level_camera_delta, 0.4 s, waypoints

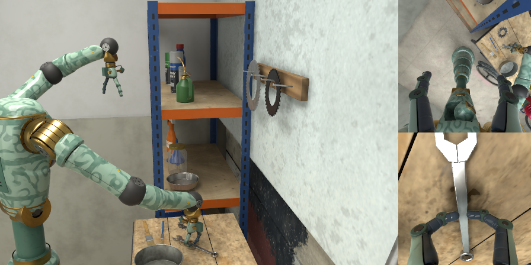R -24 747 1183, 0 100 0, 63 0 77, 8, tips 0 -12 84, 0 7 85. L -333 242 1431, 0 100 0, 80 0 -61, 83, tips 0 50 96, 0 -49 97. Camera 749, 0 27 96, 100 0 0

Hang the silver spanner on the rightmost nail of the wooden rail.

R517357472482486476492t500505498i500493496 L500500500500500500500
